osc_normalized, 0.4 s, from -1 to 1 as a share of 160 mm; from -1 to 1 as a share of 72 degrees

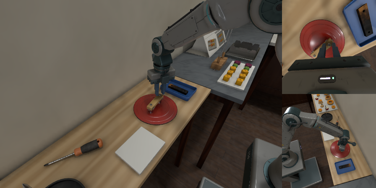R 577 -107 72, 0 -1 -100, -59 -80 1, 21. Base. Camera 340 392 507, 44 -64 -63, -83 -55 -2

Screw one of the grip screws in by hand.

[-0.003, -0.003, -0.043, 0.000, 0.000, 0.000, 0.62, 0.000, 0.000, 0.000]
